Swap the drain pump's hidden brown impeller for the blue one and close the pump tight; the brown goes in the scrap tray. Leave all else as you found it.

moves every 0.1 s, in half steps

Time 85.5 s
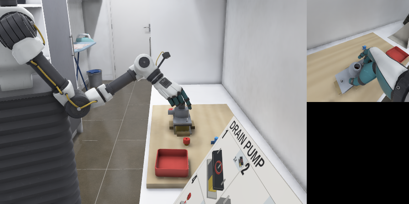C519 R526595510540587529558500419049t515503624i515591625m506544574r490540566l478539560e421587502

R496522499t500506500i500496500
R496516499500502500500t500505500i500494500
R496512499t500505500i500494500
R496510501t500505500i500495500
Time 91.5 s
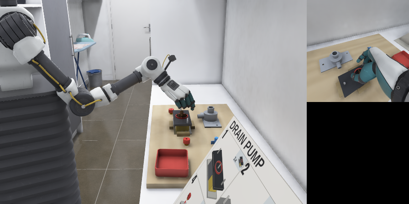C519 R530597512534589530566500425024t515519624i515572625m507544574r490541566l479539559e425585501

R455494483497492503500t500506499i500495499
R477496493t500502500i500501500
Rt500505499i500495499
R496498501t500499501i500502501
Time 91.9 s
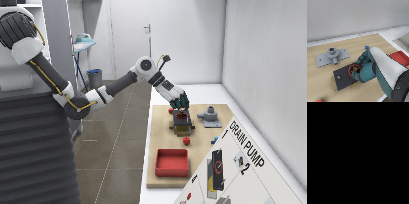C519 R526597510532590530568500427017t515524624i515569625m507544574r490541566l479539559e421588499

hold
hold
R498506501t500506500i500495500
R498518501500502500500
R498524501t500507500i500494500
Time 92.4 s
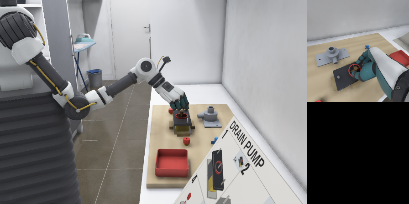C519 R526599510532590529567500426014t515526625i515568626m507544574r490541566l479539559e421588499

R496520501500504500500t500505500i500495500
R496514501t500505500i500494500
R497508503t500505500i500494500
R499502503t500505500i501494500
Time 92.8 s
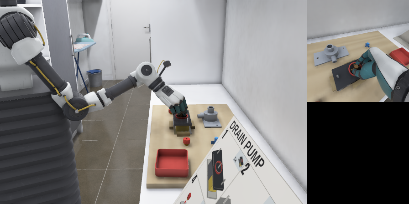C519 R526603510533590529566500425005t515532625i516561626m507544574r490541566l479539559e420589499

Rt500505500i501494500
Rt500504499i501496499
Rt500508497i501492497m500500499r500500499l500500499
Rt501512495i502488495m500500497r500500497l500500497
hold
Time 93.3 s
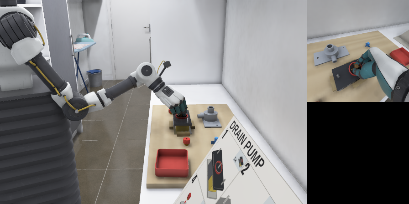C519 R526603510533590529566500425002t515534624i516558626m507544573r490541564l479539558e420589499

Rm500500497r500500497l501500497
Rm500500497r500500497
Rm500500497l500501498
Rt501510497i501491497m500500497r500500497l500500498
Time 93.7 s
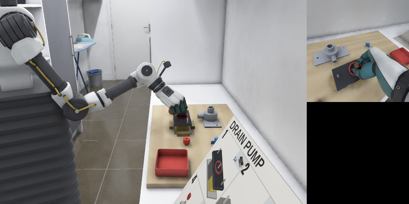C519 R526604510533590529566500425002t515534624i517558625m507544569r490541561l479540555e420589499

Rt501506498i500495498m500500497l500500498
R496488501t501505499i500496499m500500497r499501498l500501498
R496474501m500500499l500501499
R497456497499502498500t500505499r500501500l500501500
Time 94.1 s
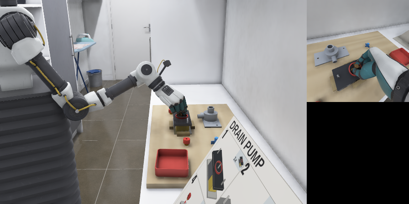C519 R526602510533590529566500425003t516534624i516559626m507544565r490541558l479541553e420589499

R496448493500504500500m500500501l500500501
R492448475500506500500
R489458445500508500500t501506499i501494498
R485476417499510498500
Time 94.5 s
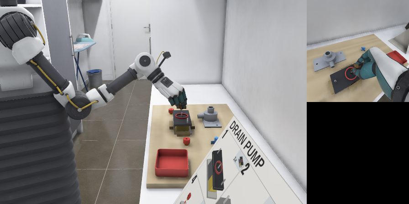C519 R525592504534590528563500422002t516534624i516559626m507544566r490542559l478541553e423588497

R481496405499510498500i501493498
R480510402498508501500t500507498m500500499
R481516405498508501500l500500499
R481516405500508500500r500501499
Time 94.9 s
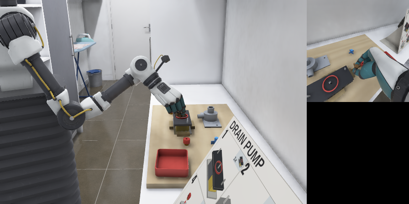C519 R522594484536590525558499419002t516534625i516559626m507544566r490542559l478541553e421591478

R482518407500508500500
R481518405498508501500t501507498m500500499
R483518405497508499500l500501500
R482516403499508498500
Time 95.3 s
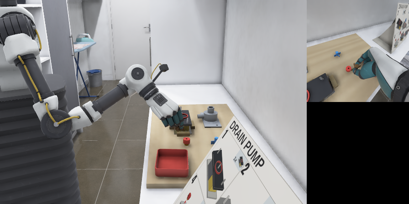C519 R518598465538590522553499415002t516534624i516559626m507544565r490543558l478541552e416589454

R482518403500508500500
R481518405500508500500
R482516409500508500500
R484514423500506500500
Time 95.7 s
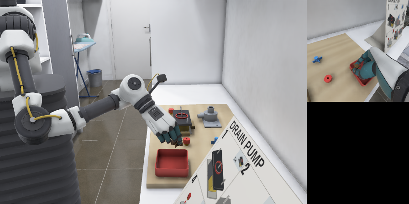C519 R515603445539590520549499413002t516535624i516559626m507544565r490543558l478541552e410576428

R488510443498506501500
R494504466
hold
R499498498500500500500
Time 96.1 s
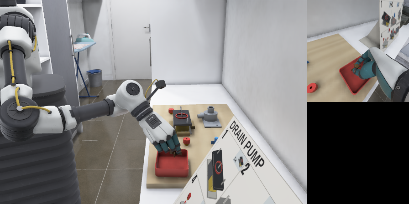C519 R514604436540590519546498411002t516535624i516559626m507544565r490543558l478541552e408568419

hold
hold
hold
hold
R501498504
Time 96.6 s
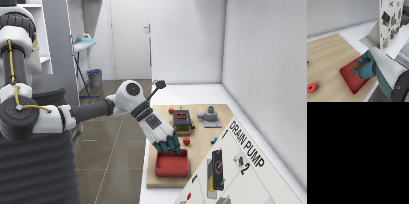C519 R513605436540590519546498411002t516535624i516559626m507544565r490543558l478541552e408567418

hold
R501498502
hold
hold
hold
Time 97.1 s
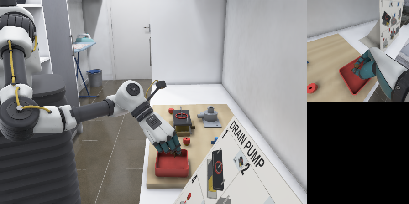C519 R514605436540590519546498411002t516535624i516559626m507544565r490543558l478541552e408568418

R501512502
R501526504
R499534504
R499532503
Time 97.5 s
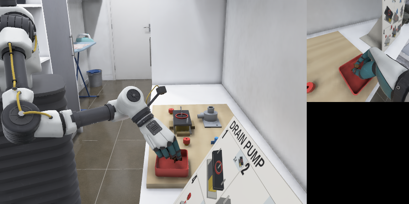C519 R514610436539590519546499411002t516535624i516559626m507544565r490543558l478541552e407572422

R499524503
R501516502
R501506502
hold
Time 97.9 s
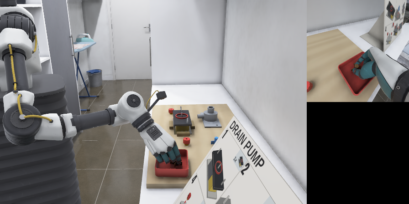C519 R514613436540590519547498411002t516535624i516559626m507544565r490543558l478541552e406575425

hold
R499498503500498500500t500503499i500496499
R499498503500496500500t500499500i500499500
R499498503500496500500t500498500i500502500
R501494502t500496500i500504500
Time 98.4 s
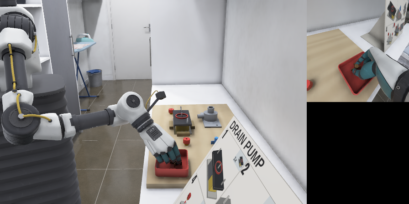C519 R514614436539590520548499412005t516532625i516561626m507544565r490543558l478541552e405574424

R501478502t500490500i500511500m500500502r500500502l500500501
R503462503t499489500i499512500l501498503
R515458514501494497500t499493500i499508500m500499507r500497504l500499503
R532466528501488497500t500497500m499499507r500498504l501498503
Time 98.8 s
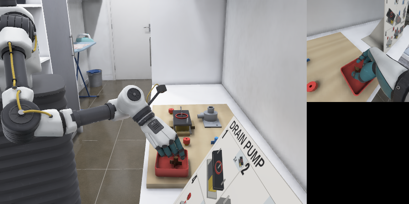C519 R516607438540589522551498414020t515522625i515572626m507543570r490541561l478540555e407571421

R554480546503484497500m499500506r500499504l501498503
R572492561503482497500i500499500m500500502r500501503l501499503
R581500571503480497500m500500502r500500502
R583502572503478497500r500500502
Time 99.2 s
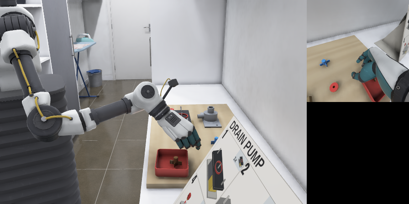C519 R530606450537588529561500421021t515522625i515572626m506543574r491541565l479539559e417580437

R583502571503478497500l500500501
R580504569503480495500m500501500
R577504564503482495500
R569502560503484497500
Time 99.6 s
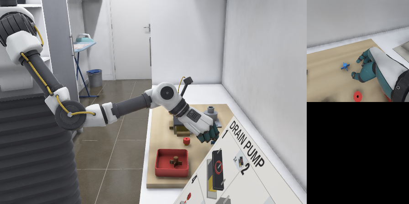C519 R547608464535587536572500431021t515521625i515572626m506544574r490541566l479539559e430582456

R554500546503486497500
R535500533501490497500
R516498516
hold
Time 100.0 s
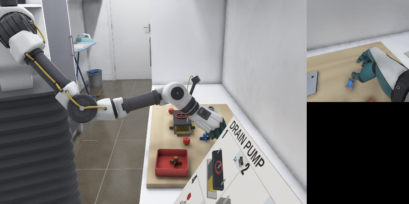C519 R554608470533586539576500435021t515521625i515572626m506544574r490541566l479539559e438578464

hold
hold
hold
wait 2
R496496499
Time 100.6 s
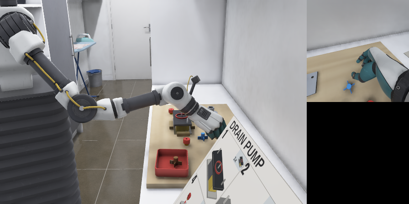C519 R553608470533586539576500435021t515521625i515572626m506544574r490541566l479539559e438579464

hold
hold
hold
R485492513
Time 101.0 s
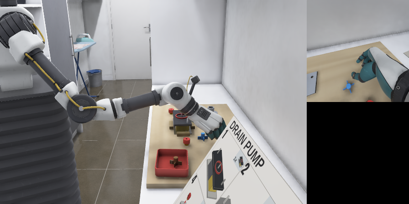C519 R553608469533586539576500435021t515521625i515572626m506544574r490541566l479539559e437579464

R471488528
R456488541
R452490547500502500500
R458500540
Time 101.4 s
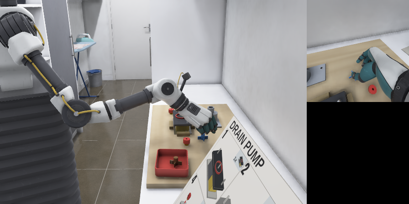C519 R545607477534586539575500434021t515521625i515572626m506544574r490541566l479539559e432583465

R474506525
R487506512
hold
hold
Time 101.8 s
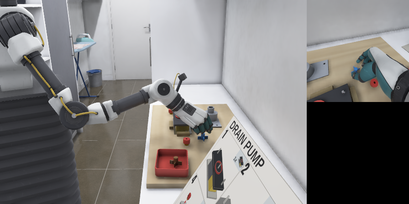C519 R543608480534586539575500434021t515521625i515572626m506544574r490541566l479539559e429585467

hold
R498508501t500506500i500493500
R498518501
R496524501t500506500i500492500
R498518501t500505500i501492500
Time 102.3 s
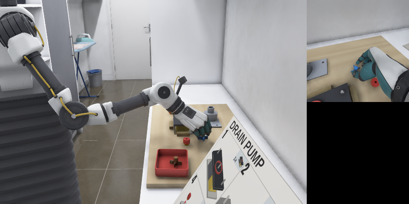C519 R543612480534586539575500434012t515527625i515565626m506544574r490541566l479539559e428586467

R498514501t500505500i501492500
R499508503t500505500i501492500
R497502503t500505500i501492500
Rt499502499i500495498
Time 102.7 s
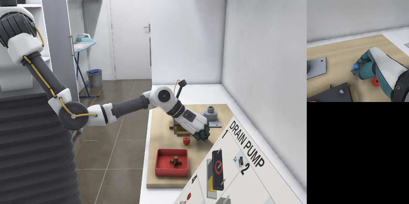C519 R543614480534586539575500434004t516532625i516558627m506544574r490541566l479539559e428586468

Rt500506498i501491497m500500499r500500499l500501499
Rt501512496i502489495m500500497r500500497l500500497
R498498501t501516495l501500497
Rm500500497r499500497l501501497
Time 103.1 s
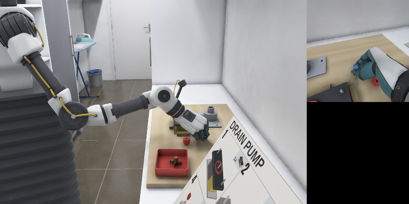C519 R543614480534586539575500434003t515532624i517555626m506544572r491541564l479539557e428586468

Rt501513496m500500497r499500497l501501497
Rt501511497i501488496m500500497r500500497
Rt502510497m500500497r500500497l500500498
hold
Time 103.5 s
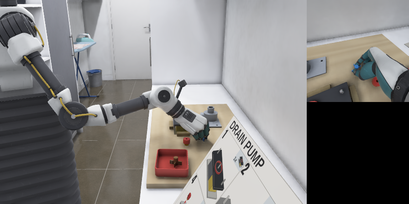C519 R543614480534586539575500434002t515533624i516556626m506544568r490540560l479540554e428586468

Rt502511497m500500497r500501497l500500498
R496486501
R497466503m500500497r500501498l500501499
R493442511499502498500
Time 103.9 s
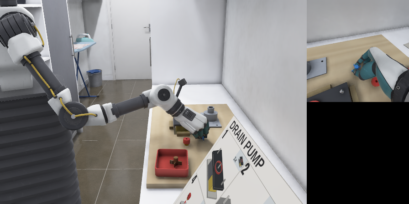C519 R543612480534586539575500434002t515533624i516556626m506544565r490541557l479540552e428586467

R485424526
R473422546m500501499r500501499l500501499
R463434564
R457450576
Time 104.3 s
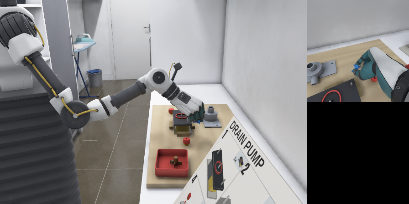C519 R538598488535586538575499433003t515533624i516556626m506545563r490542556l478542551e428587472

R453462586
R453478586
R453490584500502500500
R462504566
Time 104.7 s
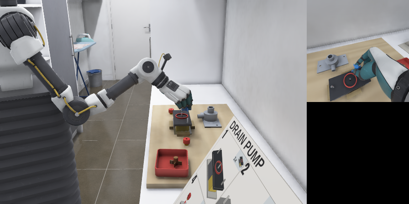C519 R529593504535586538574499433003t515533624i516556626m506545563r490542556l478542551e423589489

R476516543
R489520518
R495512506
hold
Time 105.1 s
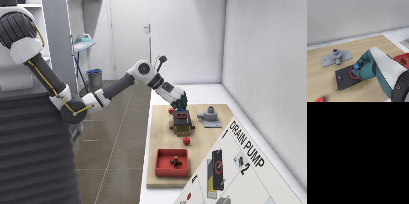C519 R526597510535586538574499433003t515533624i516556626m506545563r490542556l478542551e419590494

hold
hold
R496496501
R496498501
hold
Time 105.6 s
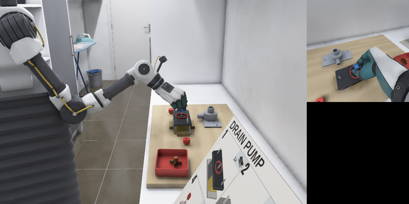C519 R526597510535586538574499433003t515533624i516556626m506545563r490542556l478542551e419590494

R499500503497500499500
R499504503
R496506501
R496506501
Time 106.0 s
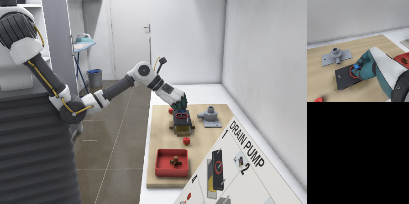C519 R526599510535586537574498433003t515533624i516556626m506545563r490542556l478542551e418590495

R498506501
R498508501
R498508501
R496508501
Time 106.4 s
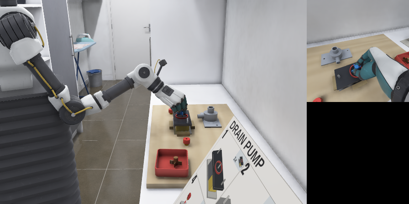C519 R526601510535586537574498433003t515533624i516556626m506545563r490542556l478542551e418591494

R496508501
R496506501
R498506501
R498506501
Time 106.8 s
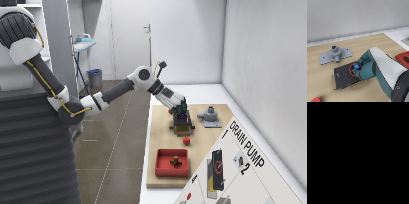C519 R526603510535586537574498433003t515533624i516556626m506545563r490542556l478542551e417591494

R498506501
Rt503511497i502488495r499501499
hold
R499500503
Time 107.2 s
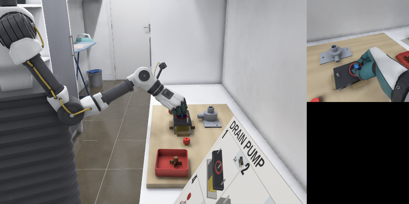C519 R526603510536586537574498433003t516533624i516556626m506545563r490543556l478542551e417591494

R499500503
hold
Rt501505499i501494498
R499500503500496500500t499500500i500499500
R499498503t500498500i500502500
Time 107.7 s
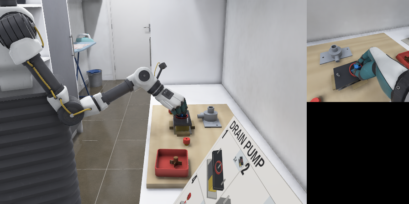C519 R526604510535586537575498433004t516532624i516557626m506545563r490543556l478542551e417591493

Rt500496500i500504500
R499492503t500490500i499513500m500500502r500499502l500499501
R497482503t499478500i499528499m500499506r501497503l501497503
R499472503t499470500i499533499m500499504r500499505l501498505
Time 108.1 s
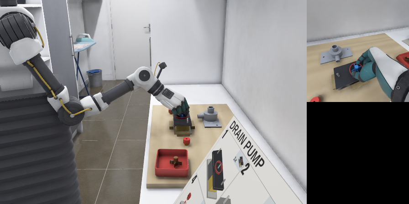C519 R526603510535586538575498434023t516520625i515572626m506545566r490541558l478540552e417591493

R501472504i500525500m500499507r500499503
R508474504500502500500i500512500r500501504l500500502
R513478507500504500500m500500505r500500504l500501503
R521480512500508500500
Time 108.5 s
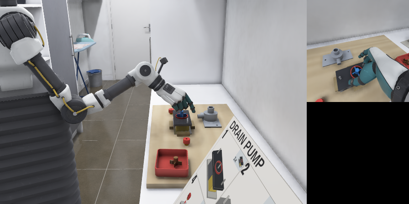C519 R528598511535586537574499433057t515497624i515596626m506544573r490541563l478539556e420590495

R530486516498510501500r500500502l500500502
R538492520498510501500r500500501l500500501
R544496522500510500500r500499501
R548498525502510499500l501500501
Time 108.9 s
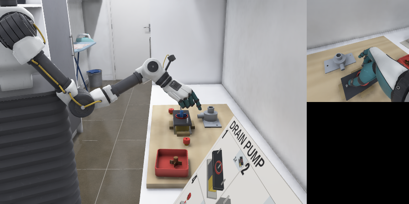C519 R536597514537586534569499428058t515497624i515596626m506544574r490541565l478540559e427585500

R550500524500512500500r500499501
R550502524500512500500
R547504523500510500500l500499501
R544502522500510500500
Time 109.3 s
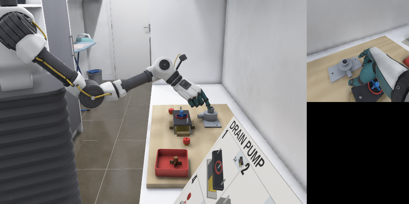C519 R547598519539586532564499423058t515497624i515596626m506544574r490540566l479539559e436577505

R542502520500510500500
R537500518500510500500
R532500515500508500500
R525500513
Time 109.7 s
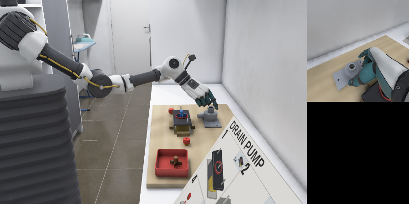C519 R555599522541587529558500419058t515497624i515596626m506544574r490540566l478539560e443568508

R518500511500504500500
R513498507
hold
hold
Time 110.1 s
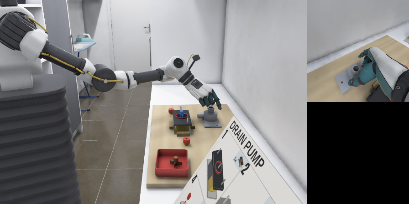C519 R559600524541587528557500418058t515497624i515596626m506544574r490540566l478539560e446564509

hold
R496496501
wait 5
R496510501t500505500i500496500
R496524501
R496534501t500505500i500496500
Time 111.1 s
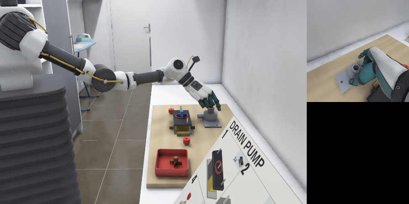C519 R558602524541587528557500418052t515501624i515593626m506544574r490540566l478539560e446564509

R498528501t500505500i500496500
R496524501t500505500i500496500
R496518501t500505500i500496500
R496514501t500505500i500496500
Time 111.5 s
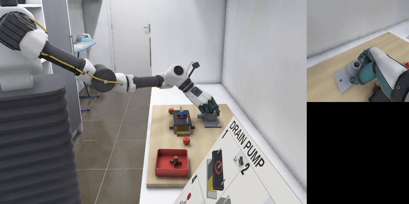C519 R558609524541587528557500418044t515507624i515588626m506544574r490540566l478539560e446564509

R498508501t500504500i500496500
Rt500504500i500496500
Rt500504500i500496500
R496496501t500504500i500496500
R496496501500502500500t500499500i500500499
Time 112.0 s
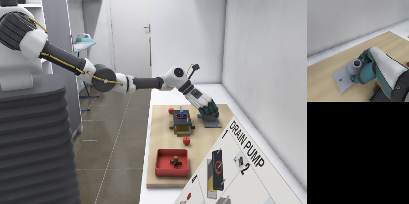C519 R558610524541587528557500418037t515511624i515583626m506544574r490540566l478539560e447564509

Rt500505500i500494500m500500499r500500499l500500499
Rt500512499i501487499m500500497r500500497l501500497
Rt501517498i502482498
Rm500500497r500500497l501501497
